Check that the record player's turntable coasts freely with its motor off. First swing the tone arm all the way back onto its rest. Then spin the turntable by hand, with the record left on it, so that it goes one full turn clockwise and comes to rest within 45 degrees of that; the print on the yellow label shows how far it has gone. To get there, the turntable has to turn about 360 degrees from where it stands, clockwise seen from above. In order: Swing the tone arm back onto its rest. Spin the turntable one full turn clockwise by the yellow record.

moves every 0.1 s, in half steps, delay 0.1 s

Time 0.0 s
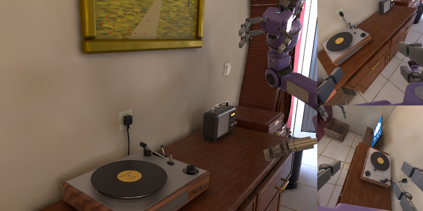C513 R582507504441559445423477559128e634543580 L567555387481558579597500524128e640574317

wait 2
Re489504496
hold
Re481506494
Re477508493
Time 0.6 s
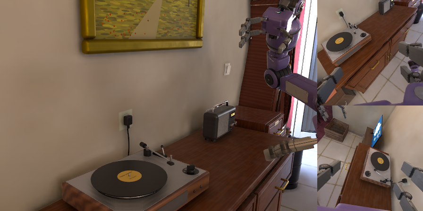C513 R582507504441559445423477559128e631543580 L567555387481558579597500524128e640574317

Re479508494
Re481508494
Re481508494
Re480504492
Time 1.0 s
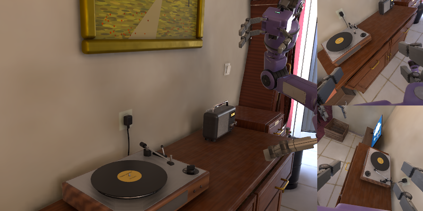C513 R582507504441559445423477559128e627545578 L567555387481558579597500524128e640574317

Re476506490
Re478506491
Re474504488
Re469508486
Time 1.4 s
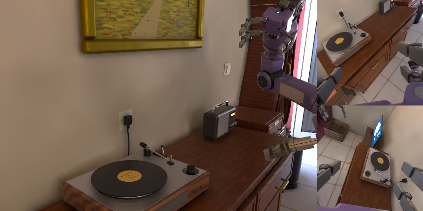C513 R582507504441559445423477559128e621546576 L567555387481558579597500524128e640574317

Re471508487
Re469506484
R500500500500500500460e464506481
R491508495501504498460e471508485
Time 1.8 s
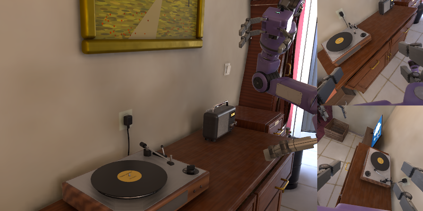C513 R582507505441559445423477559128e614548572 L567555387481558579597500524128e640574317

R478518491499510498460e487510494
R459534483497522495500e498510499
R444548477496530493500e501512502
R433560473496536493460
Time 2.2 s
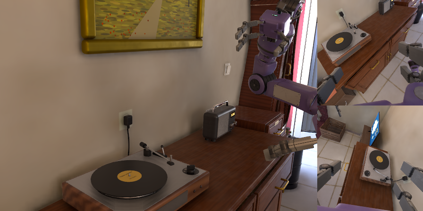C513 R577511503438560450428480566123e613549572 L567555387481558579597500524128e640574317

R431562473494538492460
R431562473494536492460
R432562475494536492460
R443552480496532493460
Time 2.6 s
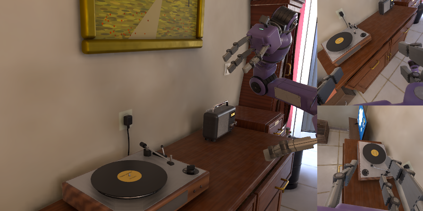C513 R560526496430563468450487585051e616547573 L567555387481558579597500524128e640574318

R460538486497522495465
R471526487497516497500
R471526491497516497500e517460499
R469528493497518497500e471498485
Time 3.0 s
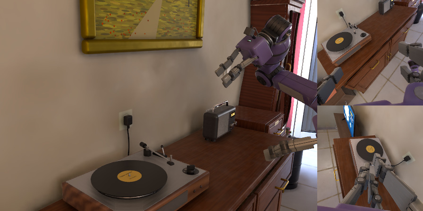C513 R552535493428566479465491593004e622536574 L567555387481558579597500524128e640574317

R455542484495524494500e413542463
R438560477496532493500e389558445
R432566475496536493500e400550438
R434566476496538493500e412544433
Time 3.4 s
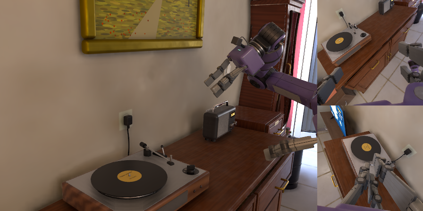C513 R541545489428569492484495599004e602546563 L567555387481558579597500524128e640574318

R437566481496538493500e422548432
R436568483494538492500e433550433
R436572483495540490500e443540434
R436572483497540491500e449536434
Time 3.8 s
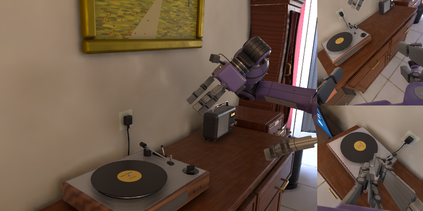C513 R527560485433574509512499599004e586555549 L567556387481558579597499524128e640574317

R438568483496538493500
R440574486494538492500
R439572488494538492500
R443570487496536493500e472522441
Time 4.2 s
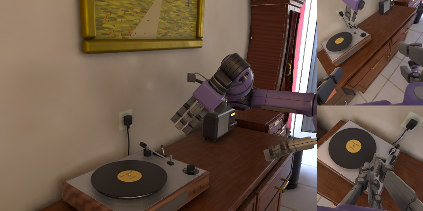C513 R514575481443579524539500592004e578562534 L567555387481558579597500524128e640574317

R457554489498528493500e481502459
R472536496497518497500e489484480
R487518500496508499500
R496506505
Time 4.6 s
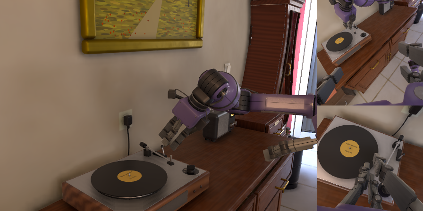C513 R505585478452581532555500583004e574561528 L567556387481558579597499524128e640574317

R499500502500500500500
hold
hold
R492502498
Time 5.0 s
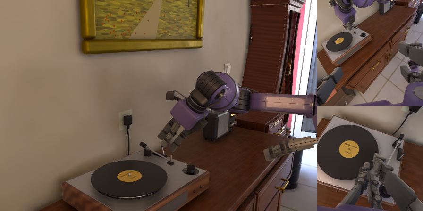C513 R505585479452582532556500583004e574561528 L567555387481558579597500524128e640574317

R484506497e499492496
R475520501e500486500
R467532511e503498505
R474548530e509514519
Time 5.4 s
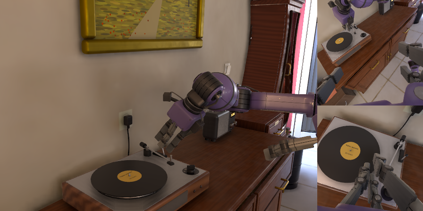C513 R501588479452582533556499583004e574560527 L567555387481558579597500524128e640574317

R488550545
R509546551
R525528547
R531514535
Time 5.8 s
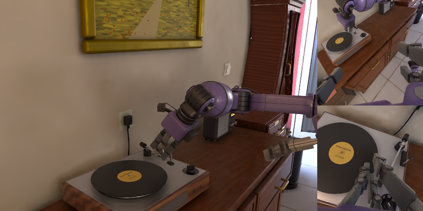C513 R500598488452582532556500583004e579563537 L567555387481558579597500524128e640574317

R528504523
R526500518
R523500520
R523502522
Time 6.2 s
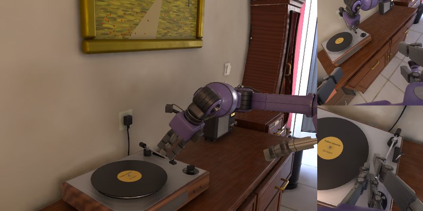C513 R506599493452581532556500583004e583563543 L567555387481558579597499524128e640574318

R521500521
R518500518
R512500514
R508500509
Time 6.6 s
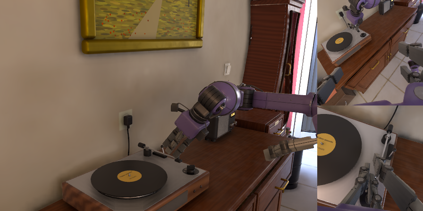C513 R511599497452581532555500583004e586562548 L567555387481558579597500524128e640574317

hold
hold
R500500500
R497500497
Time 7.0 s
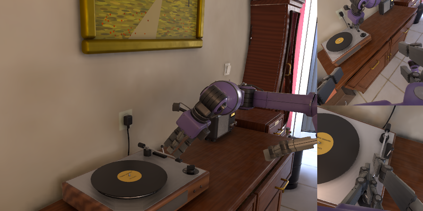C513 R511599498452582532556500583003e586562548 L567555387481558579597500524128e640574317

R486496490
R470492482500498500500
R440488477499496502500
R413486477501496502500
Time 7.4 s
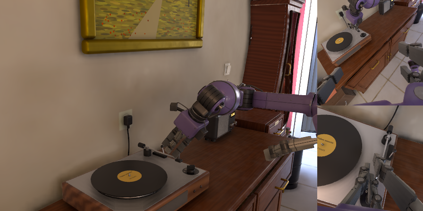C513 R506598495452582532555500584004e582562543 L567555387481558579597500524128e640574317

R399488482501496502500
R393494488501494502500
R392500496501494504500
R393504501501494504500
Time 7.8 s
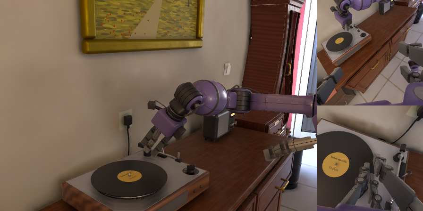C513 R484596492450581531552499585004e575562528 L567555387481558579597500524128e640574317

R396516504503494505500
R405526504501494504500
R436532505501494504500
R468532503
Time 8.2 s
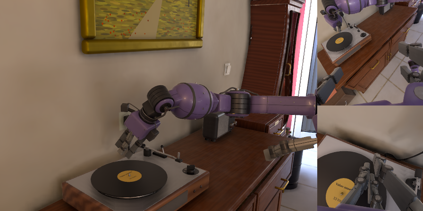C513 R463600493449581529549500587004e570562512 L567555387481558579597500524128e640574317

R491528503501498504500
R498520501
R498510499
R500510500
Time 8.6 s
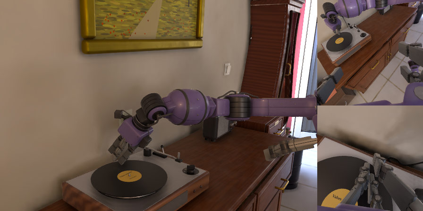C513 R461604493446579529548500588004e570564512 L567555387481558579597500524128e640574317

R500510500
hold
R500510500
R510508503
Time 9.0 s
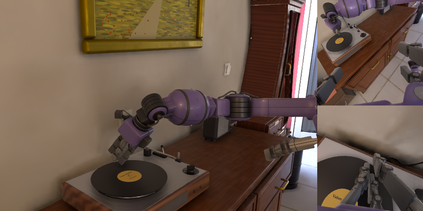C513 R461604493446579529548500588004e570564512 L567555387481558579597500524128e640574317

R523506507
R543506509
R561506504
R573506493
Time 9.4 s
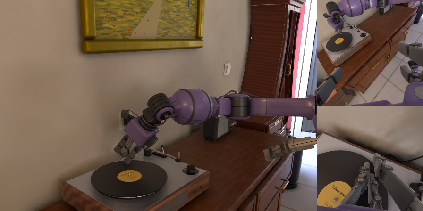C513 R468604495446579529548500588004e572565519 L567555387481558579597500524128e640574317

R579508480
R579508461
R573508445
R558508428
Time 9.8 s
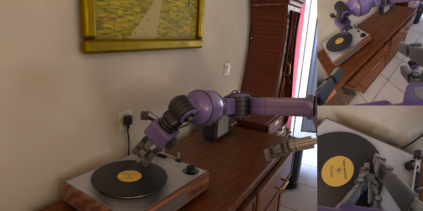C513 R486604487446579529548500588004e576567531 L567555387481558579597500524128e640574317

R542508419e486502464
R521508410
R503504407
R482494409
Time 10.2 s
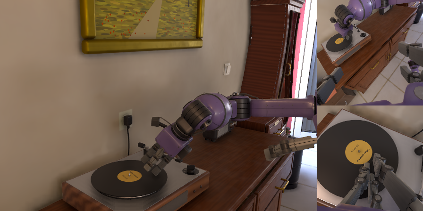C513 R492604471446579529548500588004e573567524 L567555387481558579597500524128e640574317

R468478415
R470454428
R482438442499498502540
R498430453499498502540
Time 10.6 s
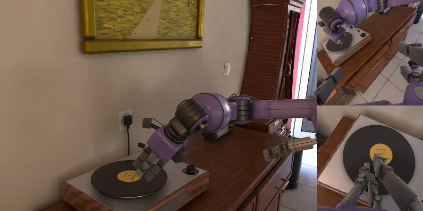C513 R486596453447579529548500588004e568562502 L567555387481558579597500524128e640574318

R513430458500500500540
R526432464500500500540
R535436469499500502540e500452492
R531450480499500502540e499456496
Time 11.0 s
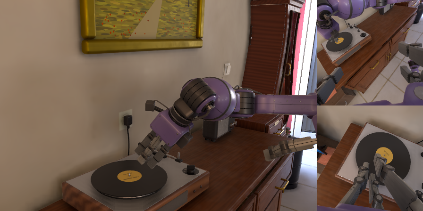C513 R491582445446579529548500588023e568554496 L567555387481558579597499524128e640574318

R522466490500500500540e501474498
R510488495501500498540
R501498498501500498540
R498502499500500500540
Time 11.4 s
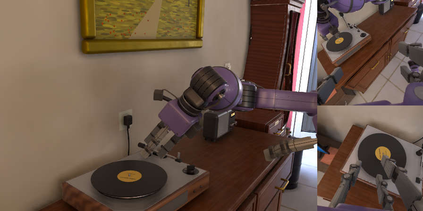C513 R494577443446579529548500588052e568550496 L567555387481558579597499524128e640574317

R500500500500500500540
R502500501500500500540
R500500500500500500540
hold
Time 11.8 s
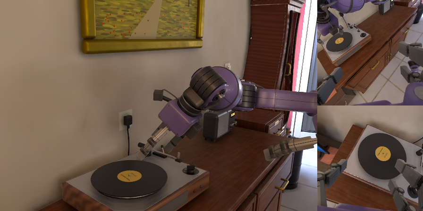C513 R494577443446579529548500588115e568550496 L567555387481558579597500524128e640574317

hold
hold
hold
hold
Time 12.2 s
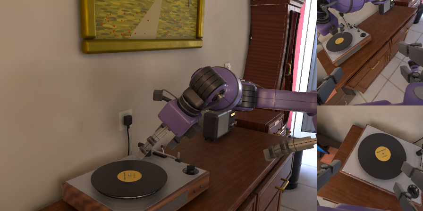C513 R494577443446579529548500588128e568550496 L567555387481558579597500524128e640574317

hold
hold
hold
hold
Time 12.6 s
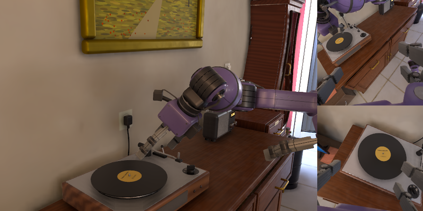C513 R494577443446579529548500588128e568550496 L567555387481558579597500524128e640574317

hold
hold
hold
hold
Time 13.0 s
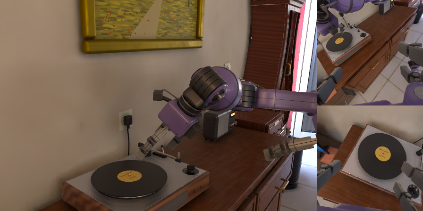C513 R494577443446579529548500588128e568550496 L567555387481558579597500524128e640574317

hold
hold
hold
hold
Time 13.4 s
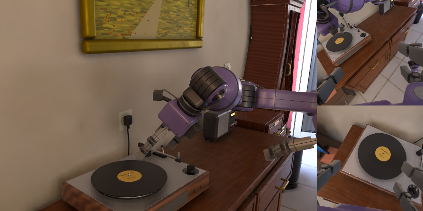C513 R494577443446579529548500588128e568550496 L567555387481558579597500524128e640574317

hold
hold
hold
hold
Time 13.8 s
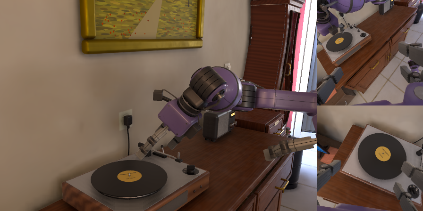C513 R494577443446579529548500588128e568550496 L567555387481558579597500524128e640574317

hold
hold
hold
hold
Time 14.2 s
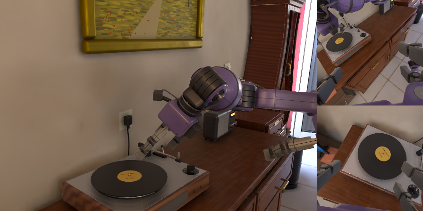C513 R494577443446579529548500588128e568550496 L567555387481558579597500524128e640574317

hold
hold
hold
hold
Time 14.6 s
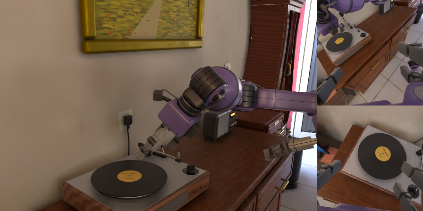C513 R494577443446579529548500588128e568550496 L567555387481558579597500524128e640574317

hold
hold
hold
hold
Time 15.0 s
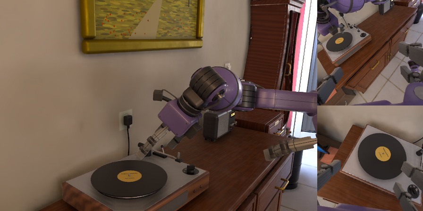C513 R494577443446579529548500588128e568550496 L567555387481558579597500524128e640574317

hold
hold
hold
hold
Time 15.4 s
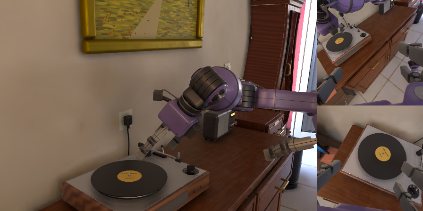C513 R494577443446579529548500588128e568550496 L567555387481558579597500524128e640574317

done
